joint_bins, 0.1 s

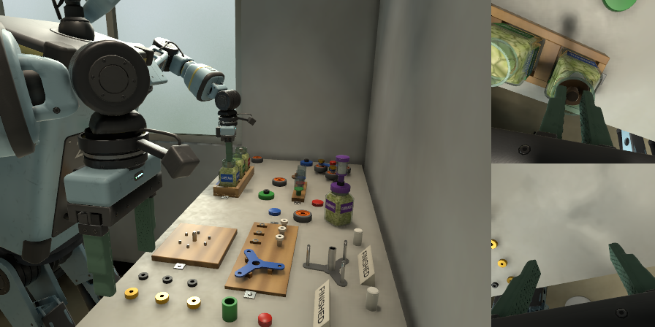R joints 126 77 -100 118 -82 95 -139, 388 -392 266, -1 1 -100, 0 -100 -1, 80. L joints 52 111 -62 125 90 -59 29, 260 514 137, 1 0 -100, 18 -98 0, 17. Torso joints 473. Base. Camera 605 -724 494, -22 93 -28, 97 22 0

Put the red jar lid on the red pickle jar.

128 128 128 128 128 128 128 185 129 130 133 129 131 122 122 40 128 128 128 128
